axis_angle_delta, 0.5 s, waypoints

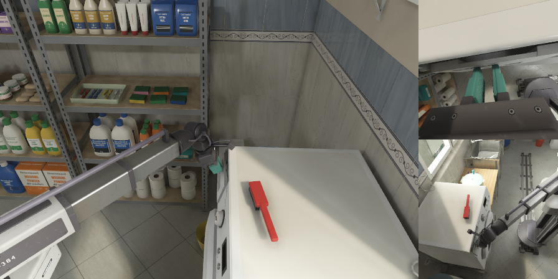R 592 545 1109, 42 1 -91, 1 -100 0, 17. Base. Camera 603 -266 1869, -4 79 -61, 100 5 0

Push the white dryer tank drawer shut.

position: 0.6 0.0 0.0; rotation: 0.09 -0.98 0.17 0.2; gripper: 1.6
base: 0.0 -0.1 0.0
